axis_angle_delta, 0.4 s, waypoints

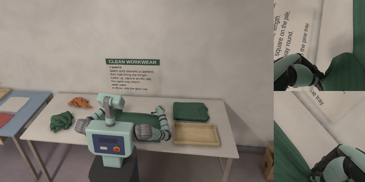R 633 -302 39, 11 0 -99, 99 0 11, 0, tips 12 30 105, 18 40 105, 3 40 106. L 692 155 73, 36 34 -87, -84 52 -14, 0, tips 10 -53 99, 17 -36 103, 4 -31 101. Base. Camera -1037 -436 1449, 82 17 -55, 17 -98 -6

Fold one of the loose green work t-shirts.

right position: -0.3 -0.1 0.4; rotation: -0.09 -1.00 0.00 1.5; gripper: 0.0; thumb: 0.7 4.3 -2.7; index: -0.3 -2.6 -1.7; middle: 0.3 -1.6 -1.1
left position: -0.9 0.0 0.8; rotation: -0.44 -0.66 0.60 1.7; thumb: 0.8 -2.5 -1.9; index: -0.3 2.1 -1.4; middle: 0.0 0.7 -0.5
base: 0.0 0.0 0.0
